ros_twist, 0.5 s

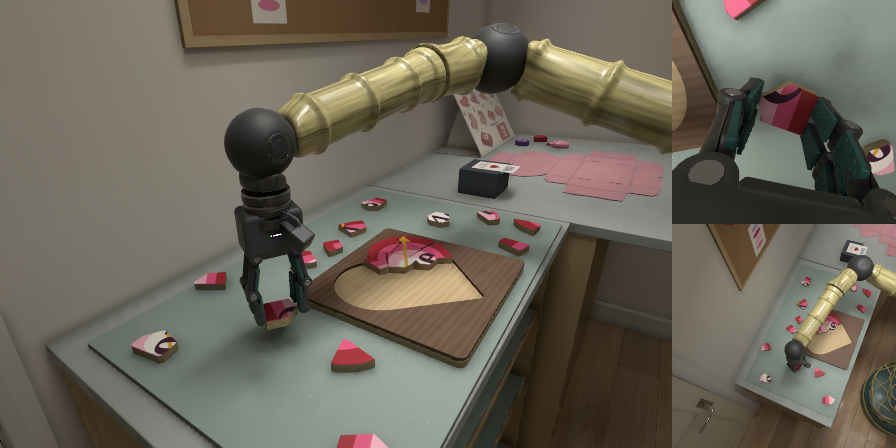R 751 156 76, 1 0 -100, 57 82 0, 51. Camera 409 547 417, 47 -78 -40, -86 -50 -4

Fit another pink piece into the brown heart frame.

twist: {linear: {x: -0.085, y: -0.136, z: 0.017}, angular: {x: -0.01, y: -0.06, z: -1.68}}
gripper: {position: 0.041}
